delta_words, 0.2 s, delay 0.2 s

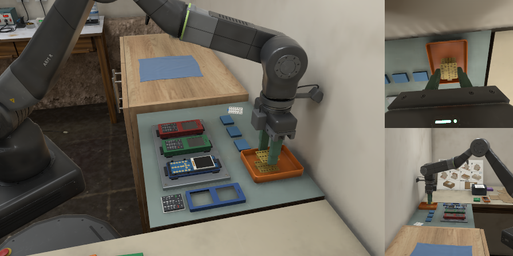R 172 424 536, 0 100 0, 21 0 -98, 41. Camera 469, -1 55 83, 100 1 0

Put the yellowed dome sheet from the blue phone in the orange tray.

R left 1 down 8 close 3
